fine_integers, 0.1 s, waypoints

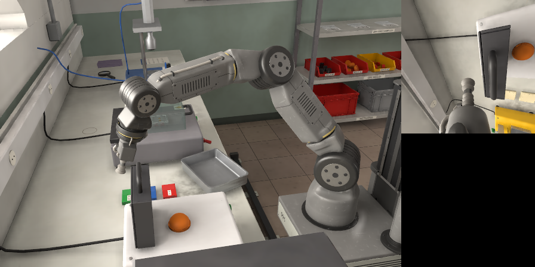R 642 29 306, 34 -1 -94, -94 -6 -34, 40. Camera 557 793 791, -13 -88 -47, -99 16 -3
64183,2946,30632,-21020,19829,-3736,4000

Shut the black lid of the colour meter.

64655,2541,27240,-21068,19837,-3822,4000
